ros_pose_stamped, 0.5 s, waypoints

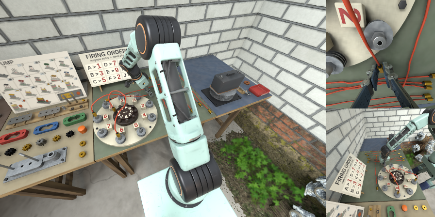R 603 -46 25, 9 -36 -93, 97 24 0, 16. Base. Camera -8 105 591, 60 -25 -76, -38 -92 0
pose: {position: {x: 0.6033, y: -0.0458, z: 0.0247}, orientation: {x: 0.604, y: 0.775, z: -0.118, w: 0.148}}
gripper: {position: 0.0157}
base: {forward: 0.0000, left: 0.0000, turn_left: 0.000}

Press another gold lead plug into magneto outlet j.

pose: {position: {x: 0.5776, y: -0.0114, z: 0.0798}, orientation: {x: 0.662, y: 0.747, z: -0.035, w: 0.041}}
gripper: {position: 0.0000}
base: {forward: 0.0001, left: -0.0001, turn_left: 0.000}
